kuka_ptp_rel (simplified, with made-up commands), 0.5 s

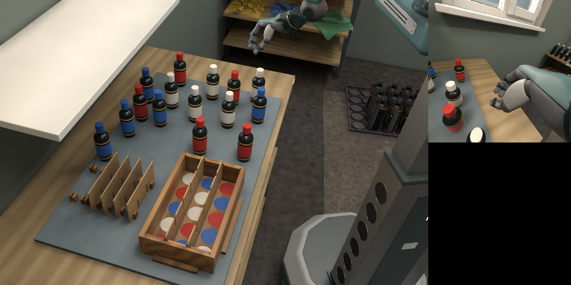R joints -47 71 109 -47 41, 398 409 979, -11 47 -88, 96 26 2, 14, tips 15 32 125, 21 61 125, 4 61 125. Torso joints 947. Base. Camera -776 733 1690, 72 -13 -69, -14 -99 4

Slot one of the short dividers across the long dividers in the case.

PTP_REL {A1 -0.20, A2 0.14, A3 -0.27, A4 0.18, A5 0.17}
GRIP(14.9)
SET_base({forward 32.7, left 2.5, turn_left 8.76})
